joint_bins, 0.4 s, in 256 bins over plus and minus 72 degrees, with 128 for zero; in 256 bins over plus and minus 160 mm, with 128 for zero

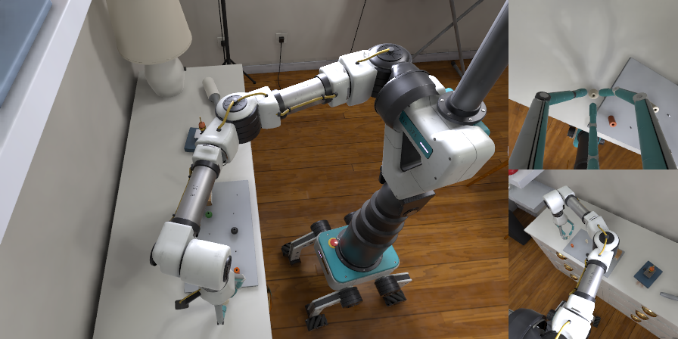R joints 89 2 -86 65 -97 91 -16, 572 143 835, 0 0 -100, -20 -98 0, 26, tips 0 -21 199, 17 10 199, -17 9 199. Torso joints 281. Camera 533 337 1689, -14 -54 -83, -96 26 -1

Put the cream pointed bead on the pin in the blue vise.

126 128 127 127 127 126 128 47 128 128 128 128 128 128 128 128 128 128
